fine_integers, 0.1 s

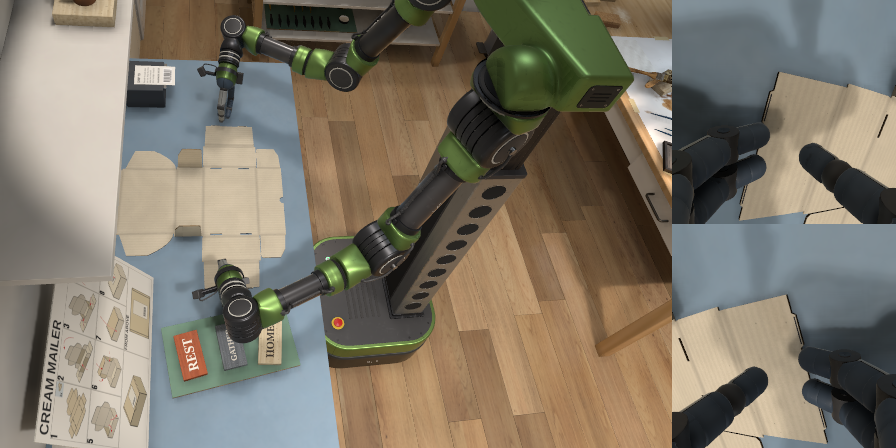R 549 -298 48, 12 46 -88, -21 -86 -47, 20, tips 0 -19 146, 12 18 147, -12 19 147. L 566 248 49, 9 -46 -88, 16 -87 47, 19, tips 0 18 145, 12 -18 147, -12 -18 147. Base. Camera 587 846 1313, -21 -50 -84, -98 14 17
54866,-29754,4791,-26334,3193,-851,2023,0,-1911,14568,1151,1781,14654,-1152,1865,14659,56639,24807,4853,26413,2363,654,1934,0,1846,14516,1152,-1759,14657,-1151,-1836,14676,0,0,0

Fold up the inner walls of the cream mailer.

54915,-29721,4484,-26354,3214,-849,2029,0,-1900,14614,1151,1778,14696,-1152,1912,14647,56597,24816,4508,26446,2361,660,1973,0,1870,14523,1151,-1784,14621,-1152,-1800,14665,0,-3,1
